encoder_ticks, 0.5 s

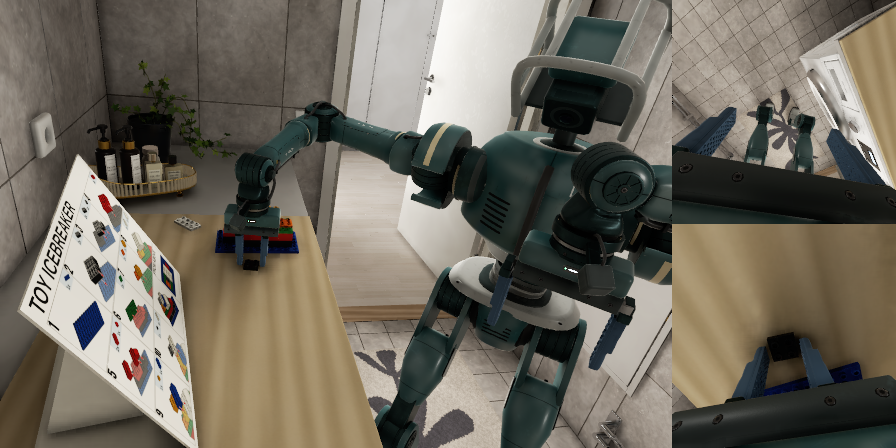R joints 67 98 -74 110 -90 83 -22, 323 -495 31, -1 0 -100, 57 -82 0, 38. L joints 116 26 -93 93 -66 96 -112, 438 79 222, 0 0 -100, 0 -100 0, 110. Torso joints 370. Base. Camera 957 57 562, -78 -43 -45, -53 84 12
2809,3163,1202,3301,1028,2989,1796,38,3365,2345,985,3110,1292,3146,773,110,370,0,0,2048

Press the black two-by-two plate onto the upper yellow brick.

2815,3166,1211,3303,1033,3002,1792,15,3365,2345,985,3111,1292,3145,773,110,370,0,0,2048
